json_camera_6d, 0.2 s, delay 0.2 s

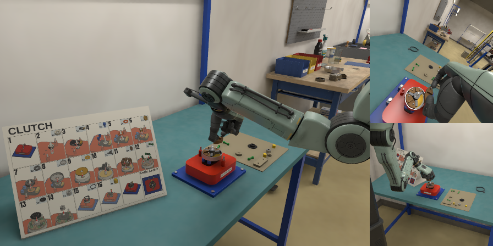R 120 53 969, -12 86 50, 66 -31 68, 13, tips 23 34 129, 24 77 132, 8 54 76, -13 52 67. Base. Camera 587, 3 -92 -39
{"arm": {"position": [0.120, 0.053, 0.969], "rotation": [-0.739, -0.416, 0.530, 0.662, -0.307, 0.683], "gripper": 0.013, "thumb": [0.023, 0.034, 0.129], "index": [0.024, 0.077, 0.132], "middle": [0.008, 0.054, 0.076], "ring": [-0.013, 0.052, 0.067]}, "base": [0.000, 0.000, 0.000]}

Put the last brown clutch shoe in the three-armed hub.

{"arm": {"position": [0.120, 0.058, 0.975], "rotation": [-0.739, -0.415, 0.531, 0.663, -0.306, 0.684], "gripper": 0.000, "thumb": [0.024, 0.043, 0.125], "index": [0.025, 0.066, 0.127], "middle": [0.008, 0.053, 0.077], "ring": [-0.013, 0.052, 0.068]}, "base": [0.000, 0.000, 0.000]}
